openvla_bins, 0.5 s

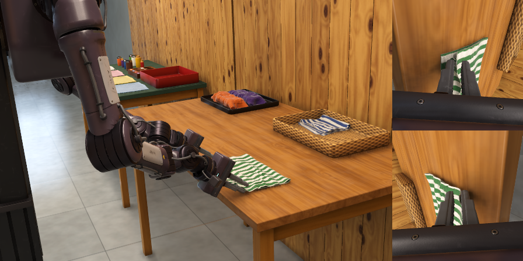R 130 159 1335, 78 40 47, -48 88 4, 10. L 48 95 1551, 78 41 47, 48 -88 -4, 10. Base. Camera 588, -6 -95 -30

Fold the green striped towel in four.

124 129 127 128 128 128 33 123 129 125 128 128 128 32 128 128 128
